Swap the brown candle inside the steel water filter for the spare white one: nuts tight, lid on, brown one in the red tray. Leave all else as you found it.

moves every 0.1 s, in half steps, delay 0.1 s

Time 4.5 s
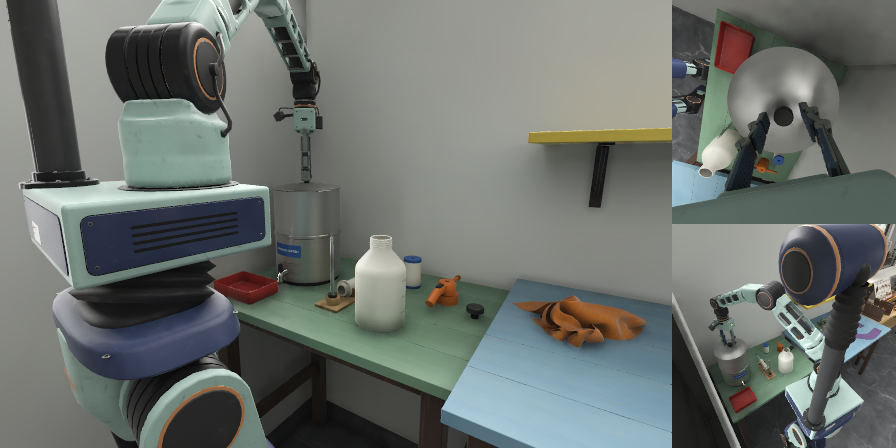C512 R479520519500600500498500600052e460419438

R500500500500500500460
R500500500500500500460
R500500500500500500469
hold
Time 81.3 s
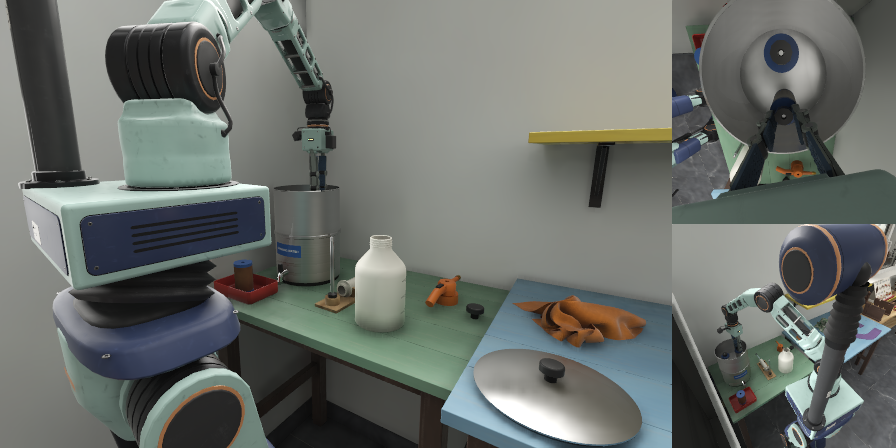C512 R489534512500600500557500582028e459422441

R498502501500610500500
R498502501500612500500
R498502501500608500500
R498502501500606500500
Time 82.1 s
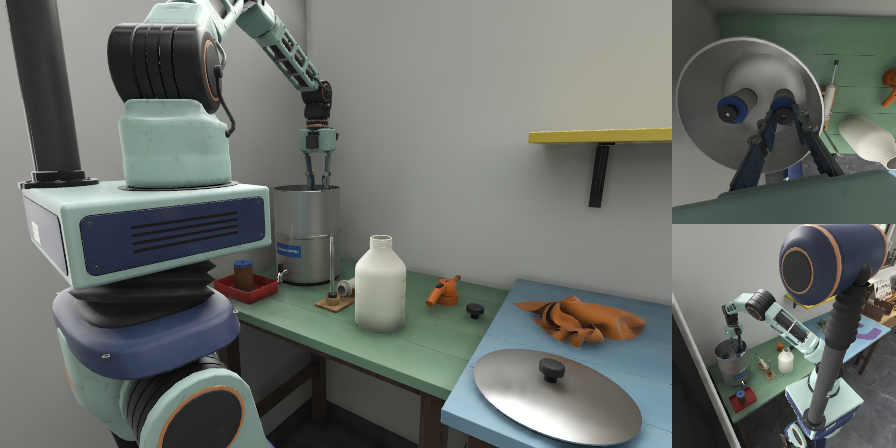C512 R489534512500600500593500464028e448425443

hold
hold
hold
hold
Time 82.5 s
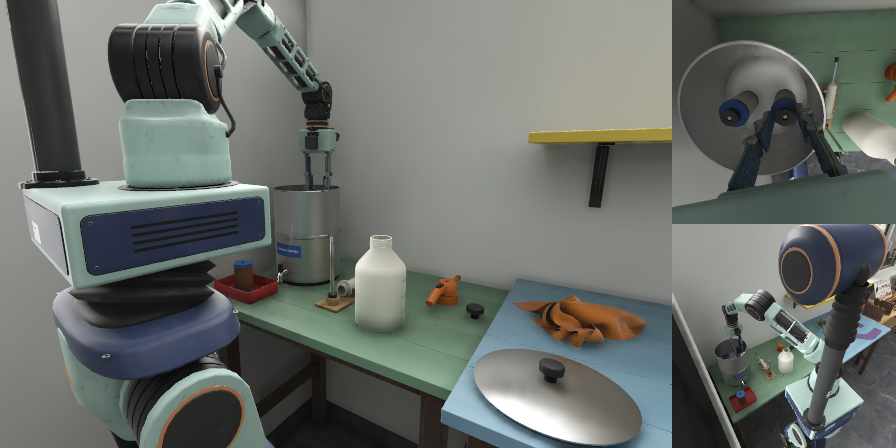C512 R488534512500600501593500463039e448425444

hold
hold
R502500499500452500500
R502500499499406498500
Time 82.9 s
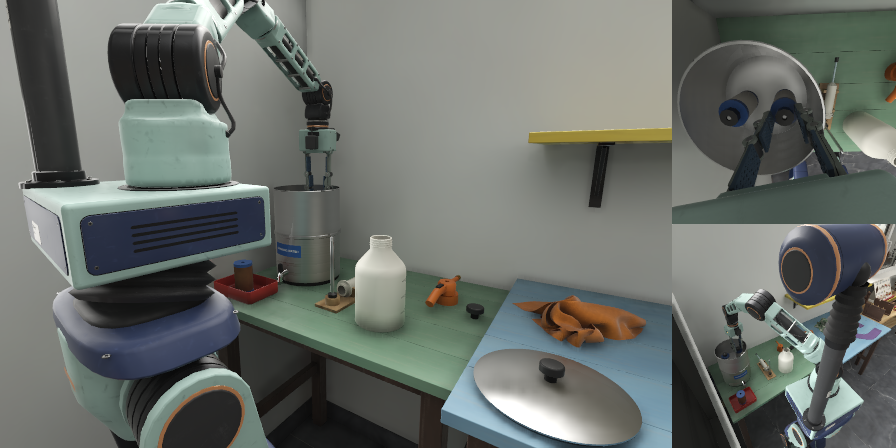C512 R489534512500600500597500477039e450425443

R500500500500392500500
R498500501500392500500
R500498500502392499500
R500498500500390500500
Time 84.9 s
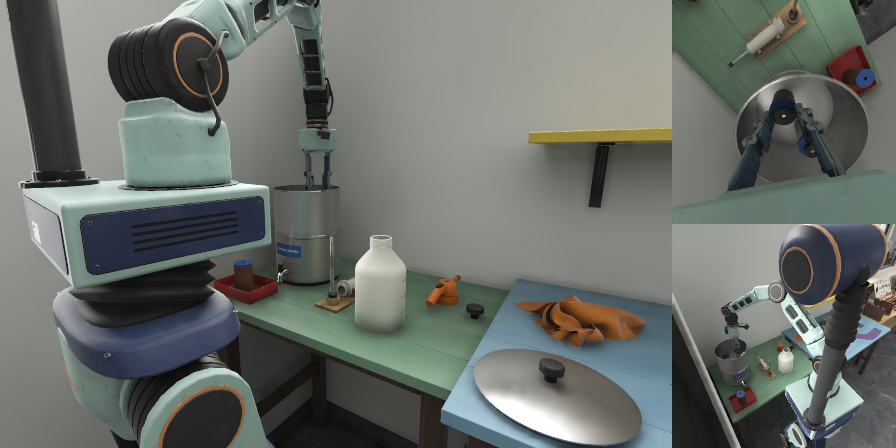C512 R488534512500600500431500428039e482423434

R500500500500392500500
R500500500500390500500
R500500500500392500500
R500500500502390499500
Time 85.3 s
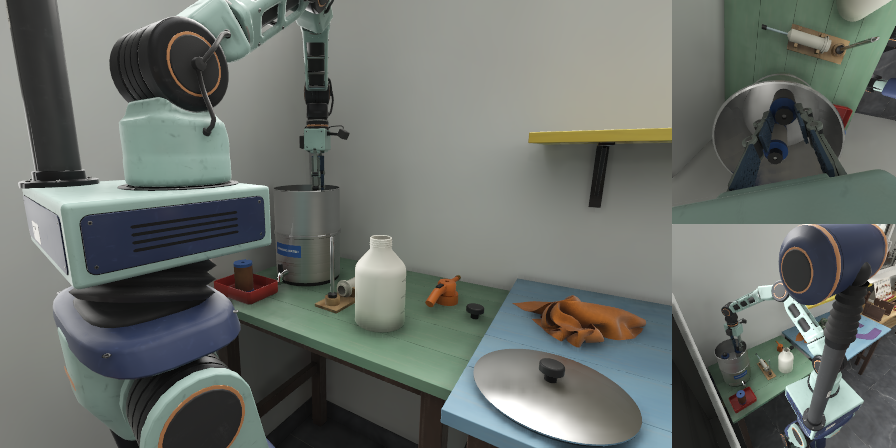C512 R488534512500600500507500400039e489426433

R500500500502392499500
R500500500500390500500
R500500500500390500500
R500500500500396500500
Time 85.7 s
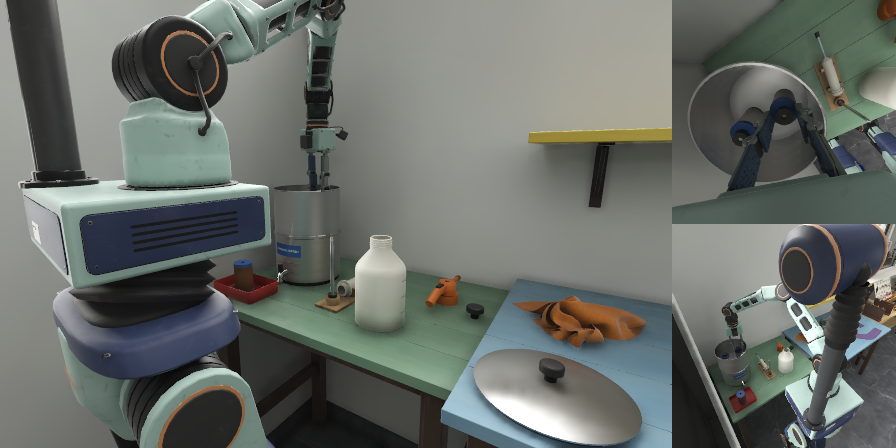C512 R488534512500600500578501438039e495429431

R500500497499412498500
R500500500500436500500
R500500500500464500500
hold
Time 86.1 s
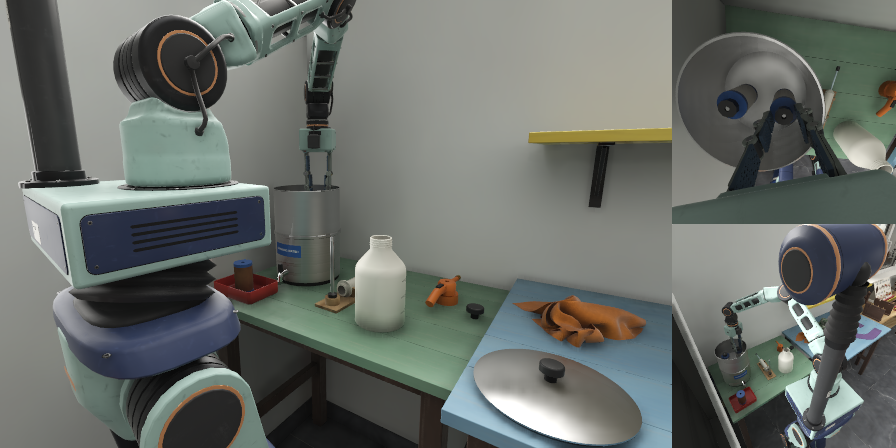C512 R488534512500600500599500483039e498432431

hold
R498500501500500500461
hold
hold
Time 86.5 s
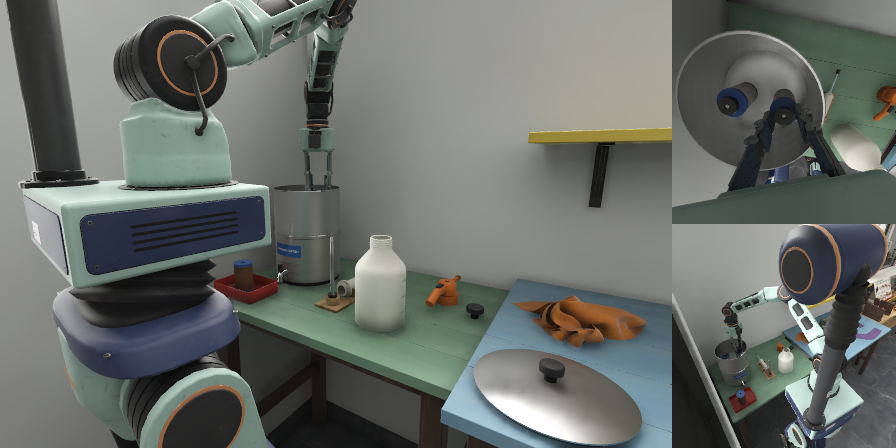C512 R488534512500600500599500484029e498432431

hold
hold
hold
hold
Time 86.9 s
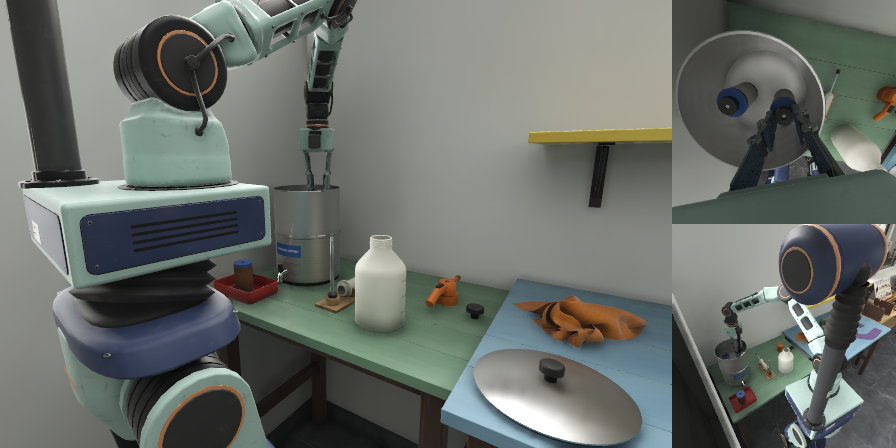C512 R488534512500600500599500484028e498432431

hold
R500500500500546500500
R500500500500594500500e484486502
R500500500500608500500
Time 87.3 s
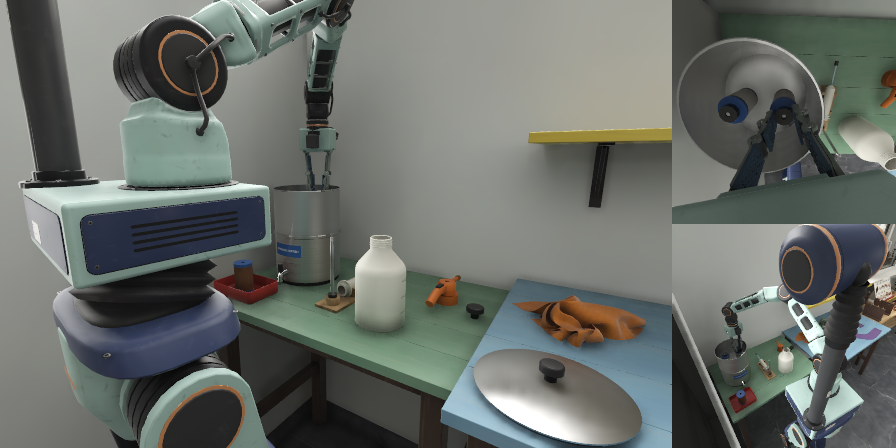C512 R488534512500600500587500451028e496430431

R500500500501610502500
R500500500501608502500
R500500500500610500500
R500500500500610500500
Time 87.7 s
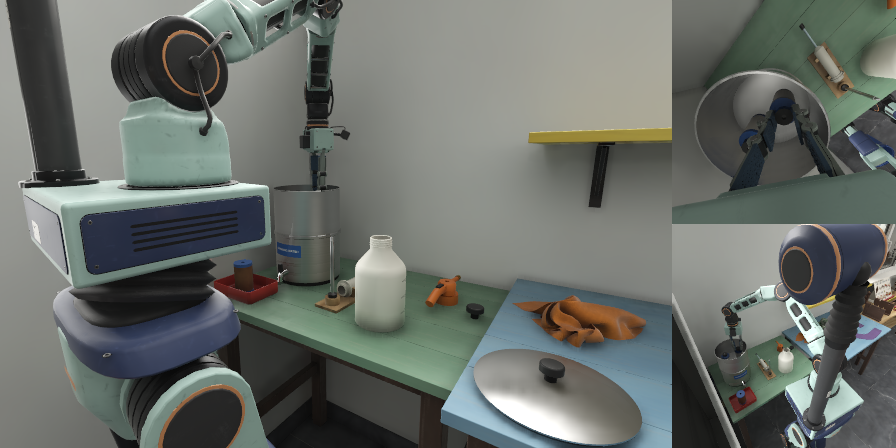C512 R488534512500600500523500403028e490427432

R500500500500612500500
R500500500500608500500
R500500500500608500500
R500500500500610500500
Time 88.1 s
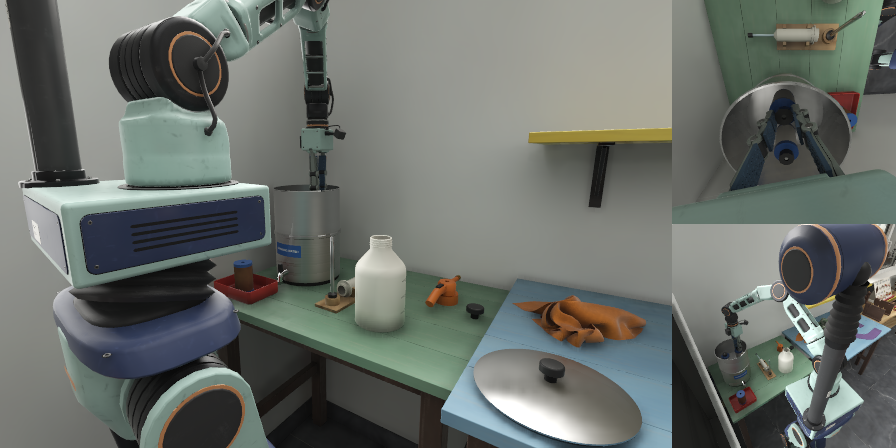C512 R488534512500600500442500418028e484423434

R500500500500608500500
R500500500500608500500
R500502500500610500500
R500502500500608500500
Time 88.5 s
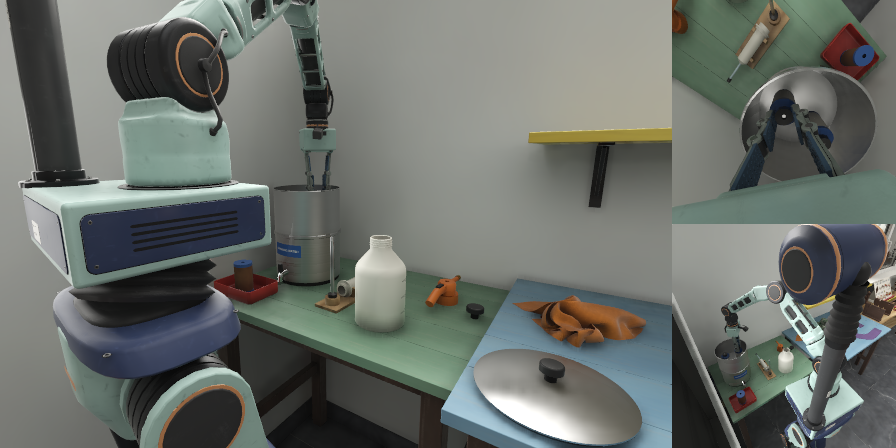C512 R488534512500600500401500487028e477422435

R500502500500610500500
R500502500500612500500
R500502500501610502500
R500502500501608502500
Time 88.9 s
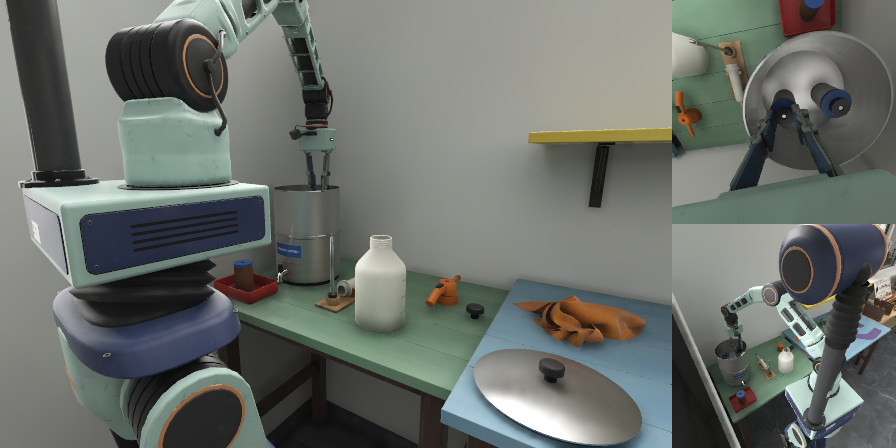C512 R488534512500600500425500566028e470421437

R500502500500608500500
R500502500500610500500
R500502500501610502500
R500502500500610500500
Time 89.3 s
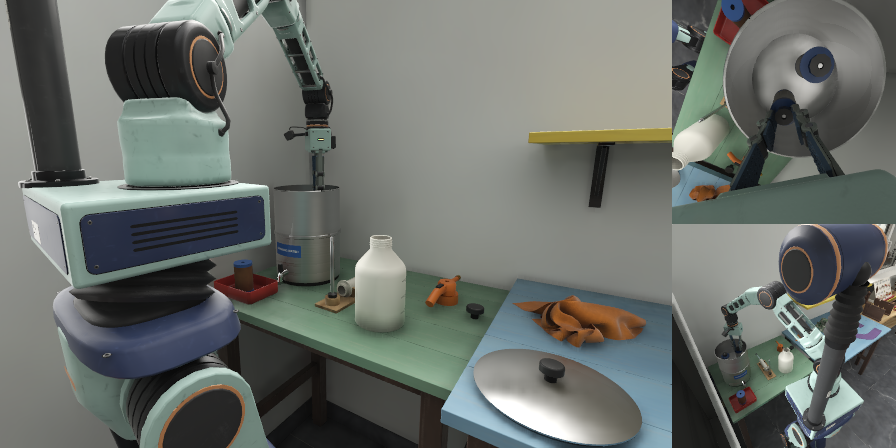C512 R488534512500600500497500600028e464421439

R500502500500610500500
R500502500500608500500
R500502500498612501500
R500502500500608500500
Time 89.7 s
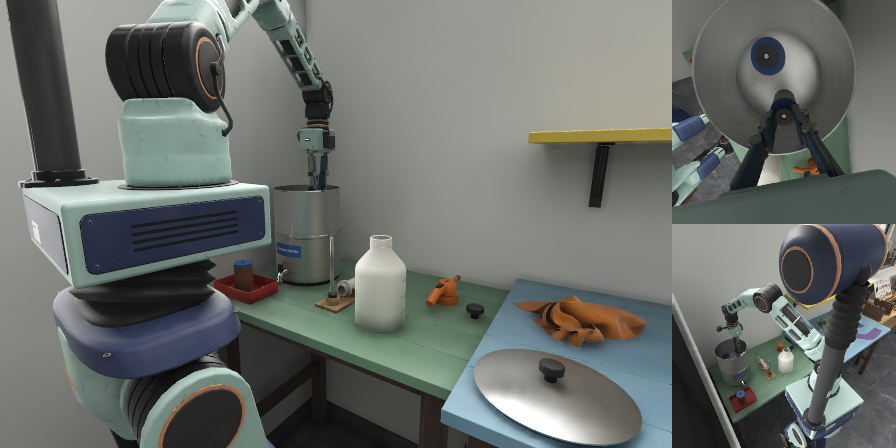C512 R489534512500600500573500568028e457422441

R500502500498608501500
R500502500498610501500
R500502500500604500500
R500502500500590500500
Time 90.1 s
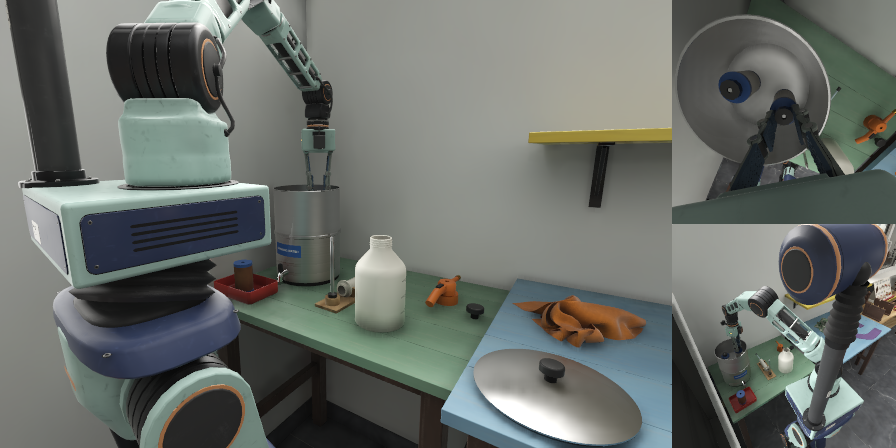C512 R489534512500600500600500493028e451424443

R500504500498564501500
R500502500498534501500
R500502500500512500510
hold
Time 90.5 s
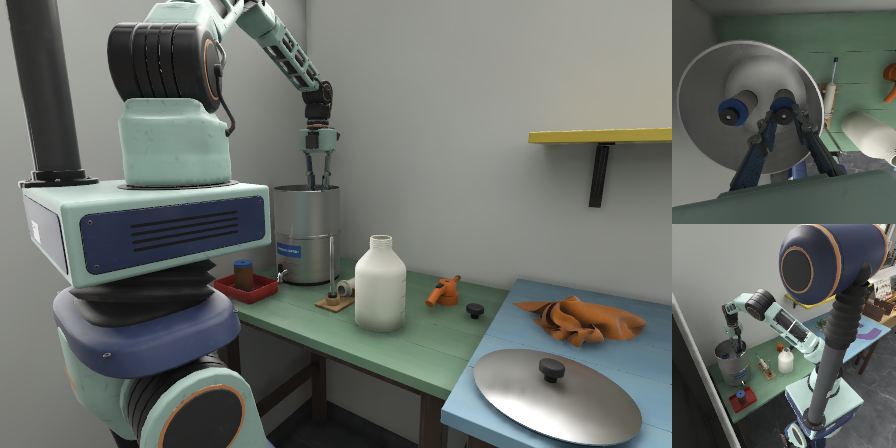C512 R489534512500600500593500463029e448425444

hold
hold
R500500500
hold
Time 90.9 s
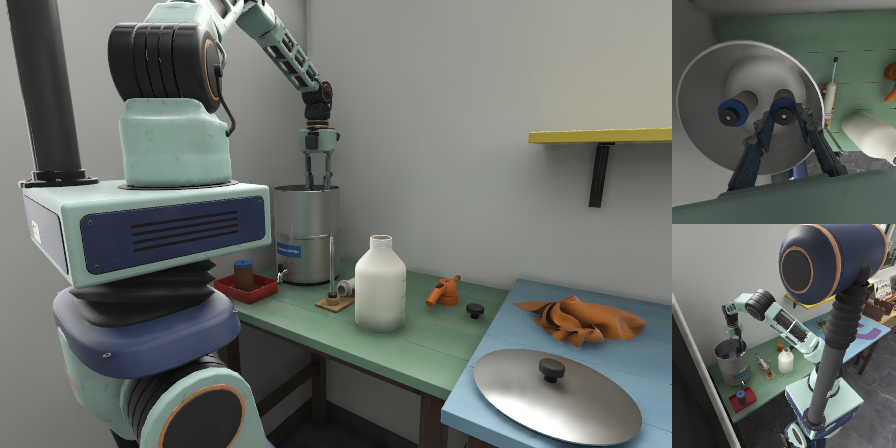C512 R489534512500600500593500463038e449425444

hold
R500500500500452500500
R500500500500406500500
R501500502500394500500
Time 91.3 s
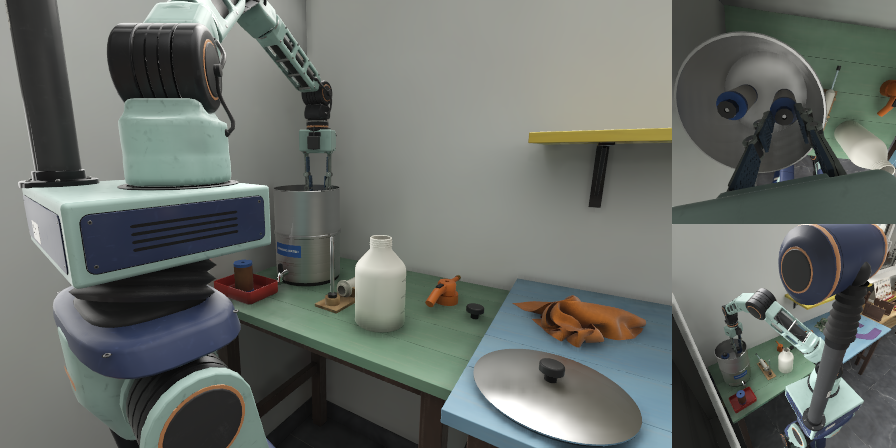C512 R488534512500600500600500497038e451424443

R500500500500392500500
R500498500500392500500
R500498500500392500500
R500500500500390500500
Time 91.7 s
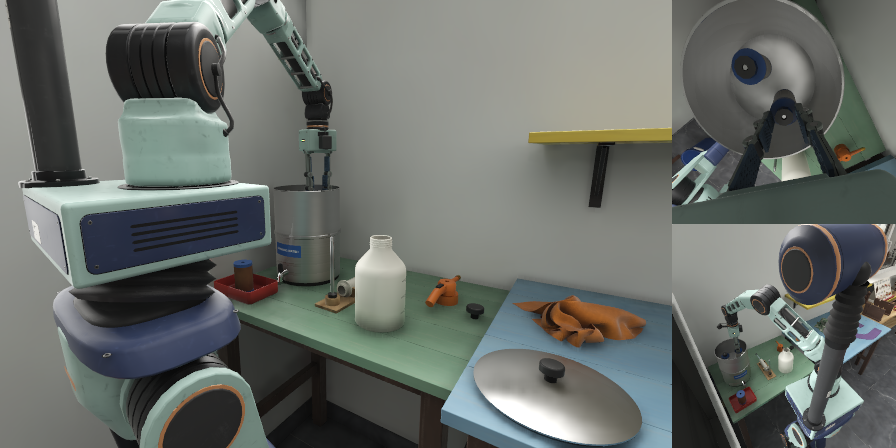C512 R489534512500600500569500572038e458422441

R500500500501392502500
R500500500501394502500
R500500500500390500500
R500500500500392500500
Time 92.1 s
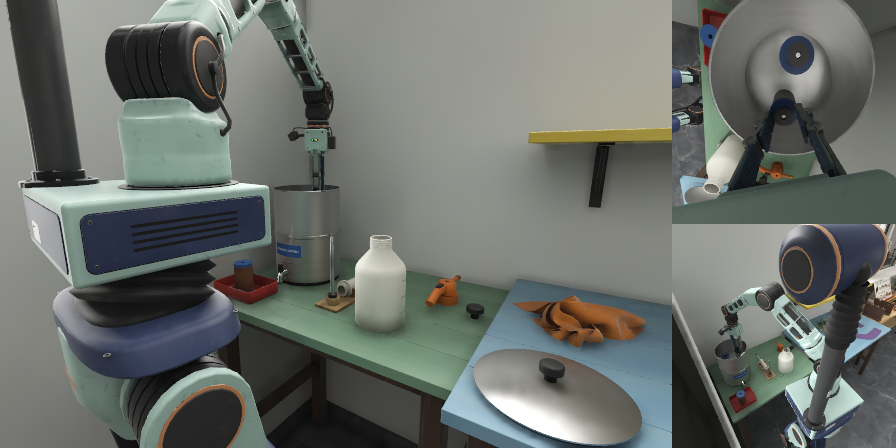C512 R488534512500600499493501600038e464421439

R500500500500392500500
R500500500500390500500
R500500500500392500500
R500500500500392500500
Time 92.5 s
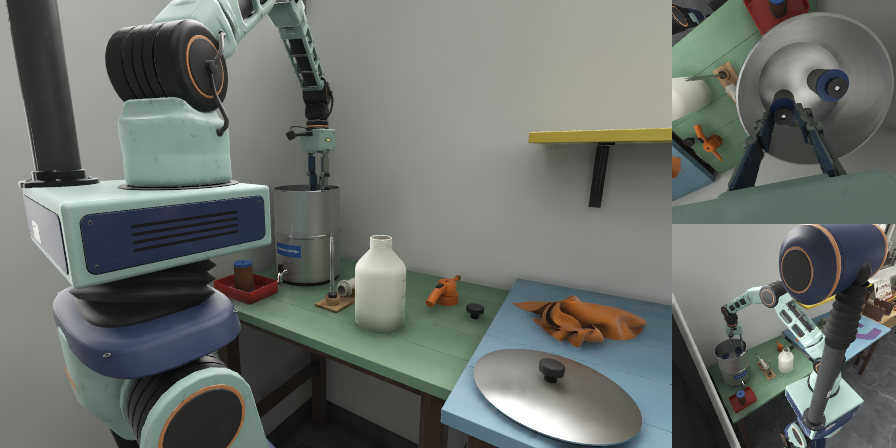C512 R488534512500600499421500562038e470421438

R500500500500392500500e536504489
R500500500500390500500
R502500499500392500500
R500500500500392500500
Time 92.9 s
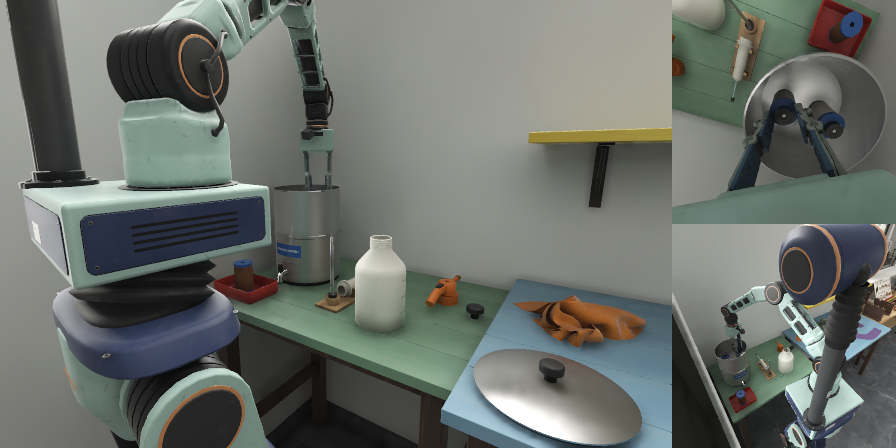C512 R488534512500600500401500483038e478422436

R500500500500390500500
R500500500500390500500
R499500498500392500500
R500500500500392500500
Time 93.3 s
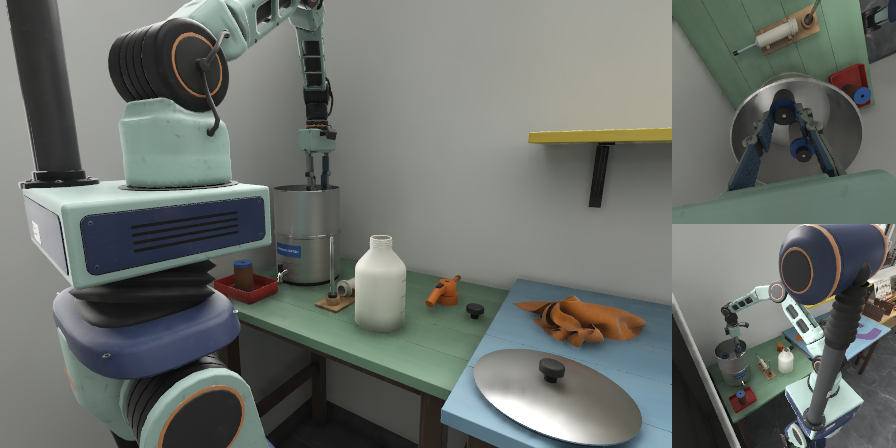C512 R488534512500600500447500415038e484424434

R500500500500392500500
R500500500500390500500
R502500499500392500500
R500500500500392500500
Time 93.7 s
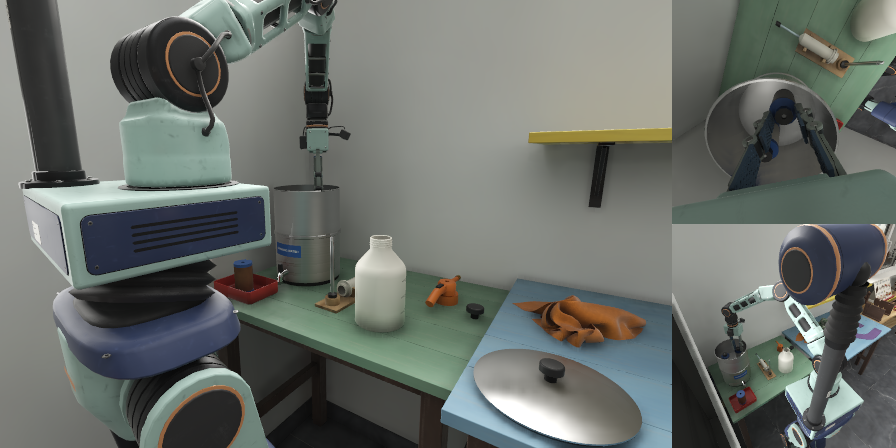C512 R488534512500600500527500404038e490427432

R500502500500390500500
R500500500500390500500
R500500500500396500500
R500500500500412500500
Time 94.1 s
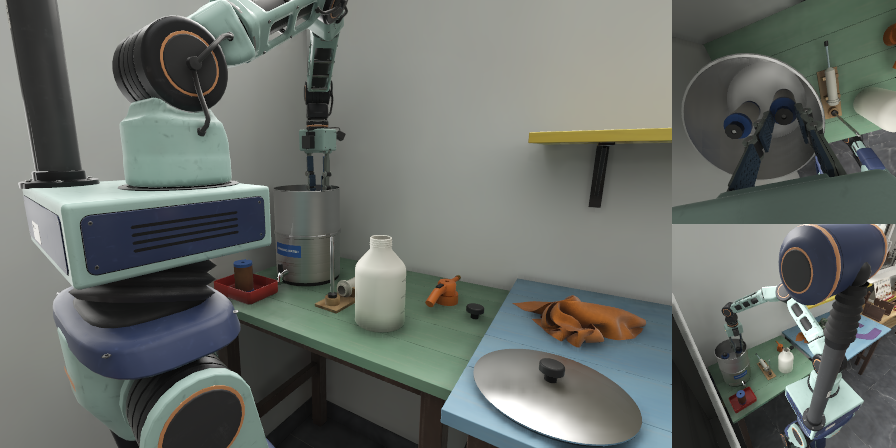C512 R488534512500600500589500455038e496431431

R500500500500436500500
R500500500500464500500
hold
hold
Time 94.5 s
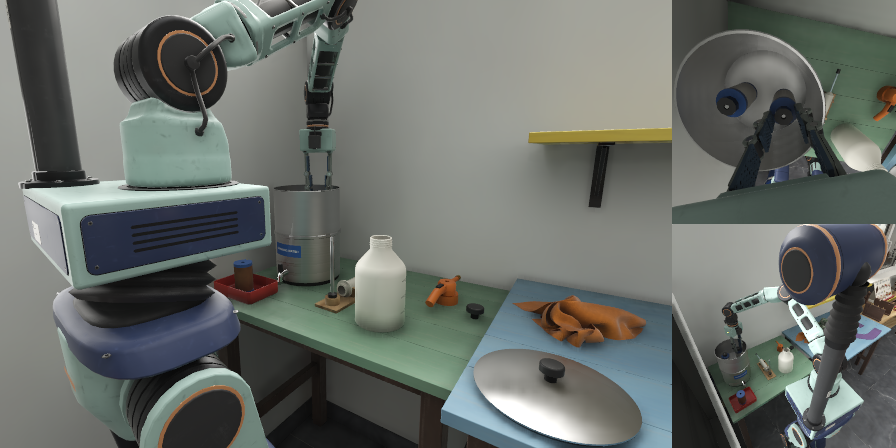C512 R488534512500600500599500484038e498432431

R500500500500502500462
hold
hold
hold
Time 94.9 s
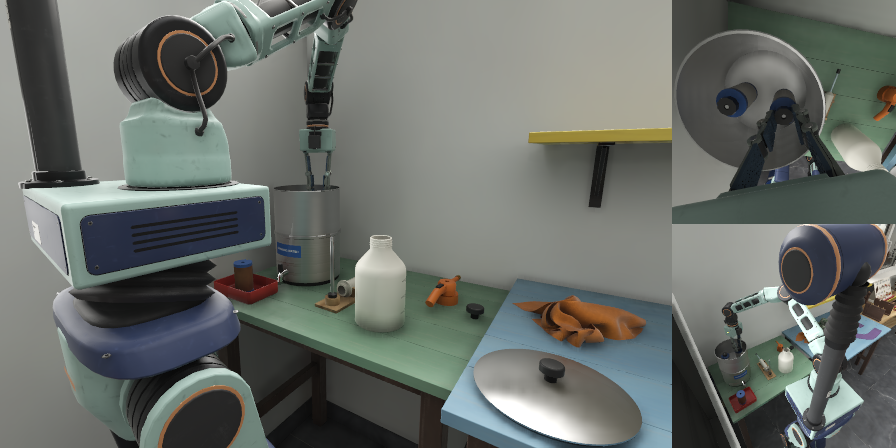C512 R488534512500600500599500483028e498432431

hold
hold
hold
hold
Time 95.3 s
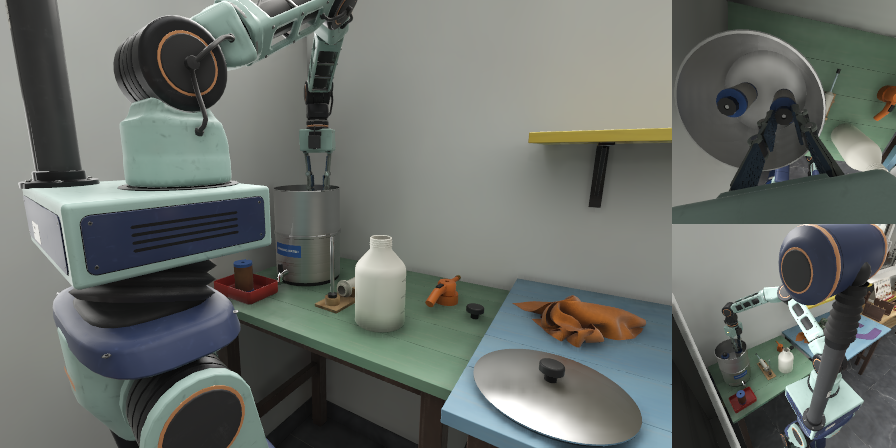C512 R488534512500600500599500483027e498432431

R500500500500546500500
R500500500500592500500e484488502
R500500500500608500500
R500500500500610500500
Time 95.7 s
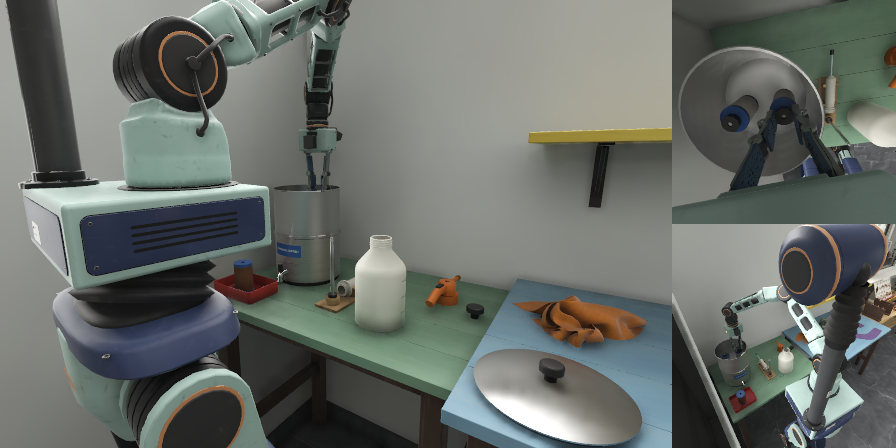C512 R488534512500600500575500434027e495430431

R500502500500608500500
R500502500500610500500
R500502500500612500500
R500502500500610500500
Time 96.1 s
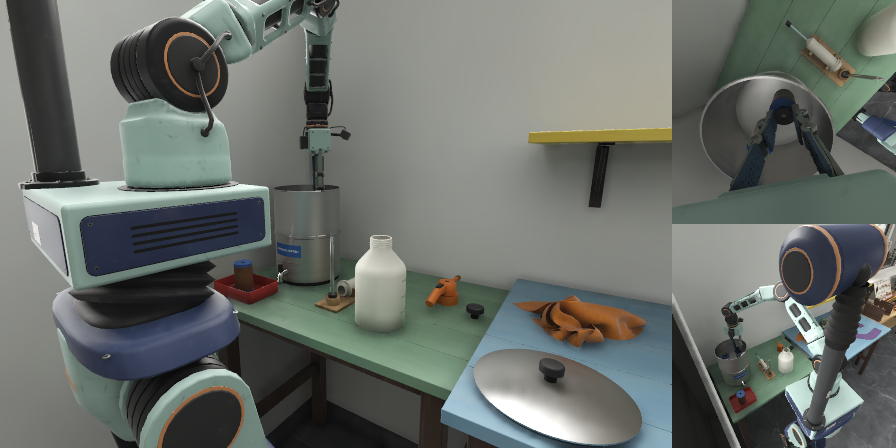C512 R488534512500600500501500400027e488426433

R500502500500610500500
R500502500500610500500
R500502500500608500500
R500502500500608500500
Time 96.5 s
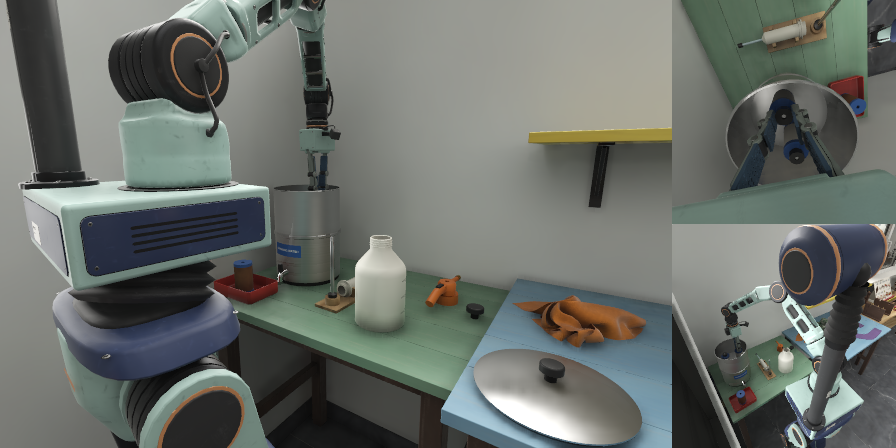C512 R488534512500600500427500432027e482424434

R500502500500610500500
R500502500500610500500
R500502500500608500500
R500502500500610500500
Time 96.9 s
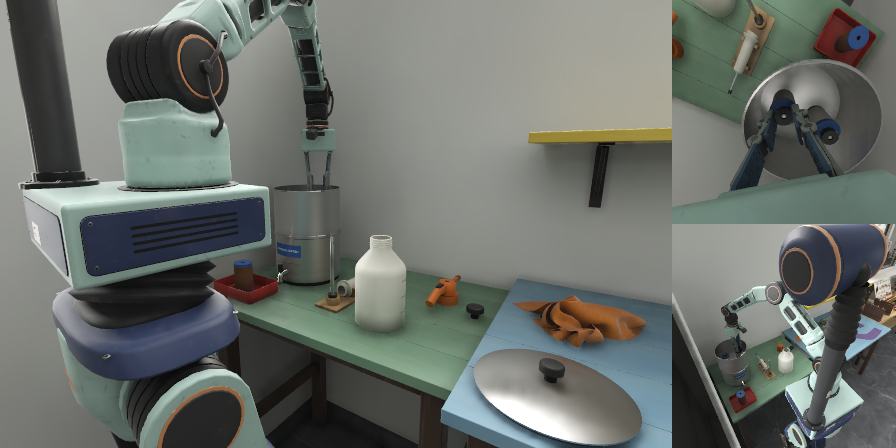C512 R488534512500600500400500510027e475422436

R500502500500608500500
R500502500500608500500
R500502500500610500500
R500502500500608500500
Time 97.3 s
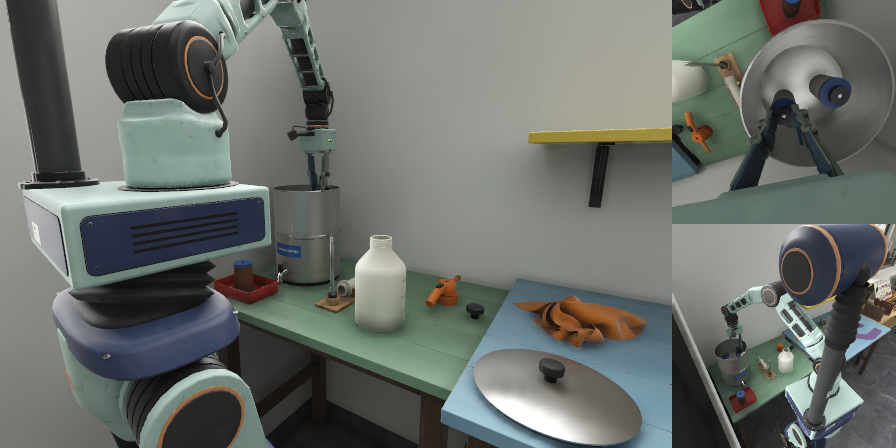C512 R488534512500600500439500579027e469421438

R500502500500610500500
R500502500500610500500
R498502501500610500500
R498502501500610500500
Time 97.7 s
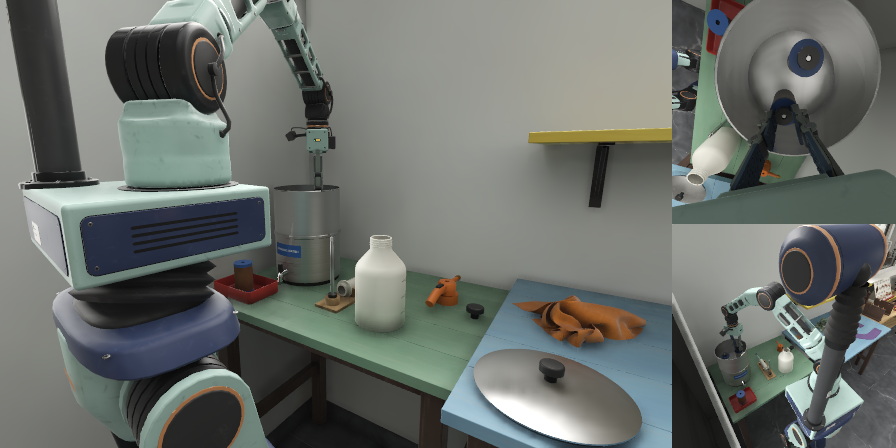C512 R488534512500600500518500598027e462422440

R498502501501610502500
R498504501501610502500
R498504501500608500500
R498504501500610500500
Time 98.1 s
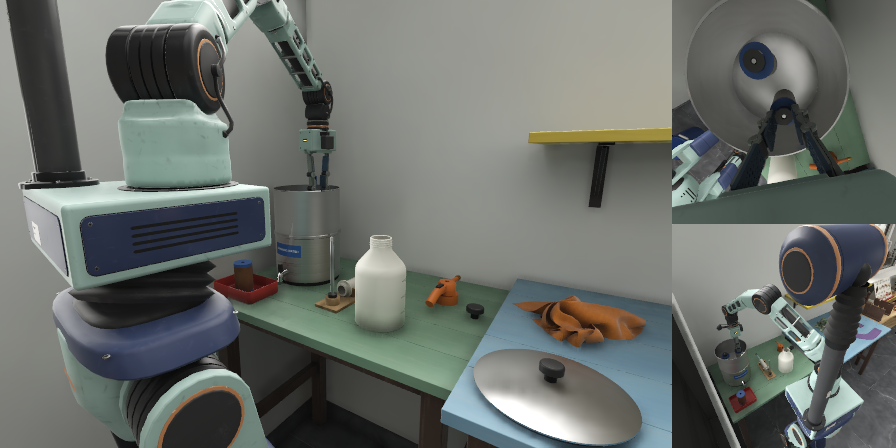C512 R489534512500600500585500552027e456423441

R498504501498610501500
R498504501498604501500
R498504501500588500500
R498504501498564501500
